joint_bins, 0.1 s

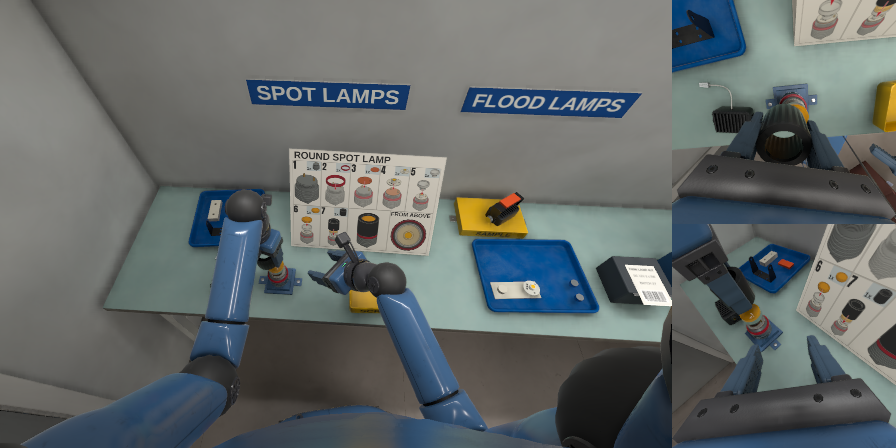R joints -14 -10 110 26 -56 146, 489 -30 143, 56 52 -64, 67 -74 0, 63. L joints -13 16 92 0 -105 165, 534 112 141, 7 -1 -100, -46 -89 -2, 58. Torso joints 772. Base. Camera 101 -11 887, 56 -7 -82, -13 -99 0

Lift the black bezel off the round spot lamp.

118 138 117 126 130 130 160 140 117 141 130 147 126 130 128 128 128 128
